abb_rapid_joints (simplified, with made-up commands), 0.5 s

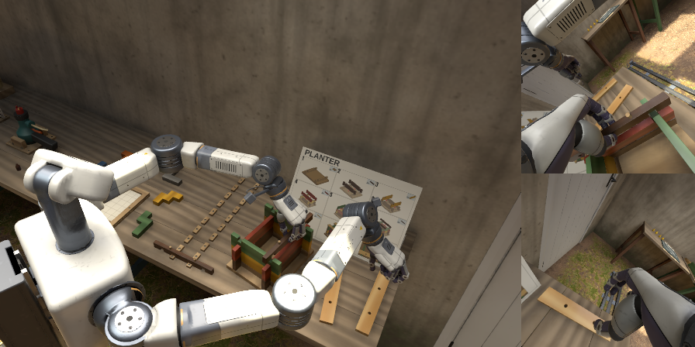R joints 89 27 -85 46 49 -89 84, 748 -363 995, 0 1 -100, 41 -91 0, 54, tips 15 12 124, 24 81 125, 6 81 125, -10 40 66, -22 39 59. L joints 91 10 -86 69 101 -58 -19, 602 -105 1013, 0 -1 -100, -25 97 -1, 8, tips 14 -34 124, 24 -57 126, 6 -58 125, -10 -43 56, -22 -42 51. Torso joints 677. Base. Camera -14 -735 1994, 47 60 -64, 80 -60 2
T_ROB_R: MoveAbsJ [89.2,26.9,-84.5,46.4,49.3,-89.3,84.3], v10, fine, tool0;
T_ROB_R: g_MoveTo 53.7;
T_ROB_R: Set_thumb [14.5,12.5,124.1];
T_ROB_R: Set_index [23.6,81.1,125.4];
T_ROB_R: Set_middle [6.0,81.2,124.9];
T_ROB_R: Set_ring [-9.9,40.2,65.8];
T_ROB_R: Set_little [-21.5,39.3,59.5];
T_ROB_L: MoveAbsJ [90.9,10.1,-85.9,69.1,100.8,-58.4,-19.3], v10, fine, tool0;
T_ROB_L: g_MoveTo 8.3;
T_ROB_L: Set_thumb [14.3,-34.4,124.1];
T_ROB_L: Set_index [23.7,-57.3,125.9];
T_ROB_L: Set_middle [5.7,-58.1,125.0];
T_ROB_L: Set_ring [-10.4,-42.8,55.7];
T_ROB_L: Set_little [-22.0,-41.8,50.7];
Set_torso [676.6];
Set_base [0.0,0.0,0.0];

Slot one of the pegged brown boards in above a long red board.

T_ROB_R: MoveAbsJ [89.2,27.0,-84.5,46.4,49.3,-89.4,84.3], v10, fine, tool0;
T_ROB_R: g_MoveTo 54.0;
T_ROB_R: Set_thumb [14.7,12.2,124.1];
T_ROB_R: Set_index [23.6,81.3,125.5];
T_ROB_R: Set_middle [6.0,81.3,124.9];
T_ROB_R: Set_little [-21.0,39.7,58.8];
T_ROB_L: MoveAbsJ [89.4,11.0,-86.5,70.8,99.0,-56.2,-17.7], v40, fine, tool0;
T_ROB_L: g_MoveTo 0.0;
T_ROB_L: Set_thumb [17.9,-59.9,113.6];
T_ROB_L: Set_index [20.9,-43.2,120.0];
T_ROB_L: Set_middle [5.3,-47.9,119.7];
T_ROB_L: Set_ring [-10.1,-42.6,55.8];
T_ROB_L: Set_little [-21.4,-41.3,51.2];
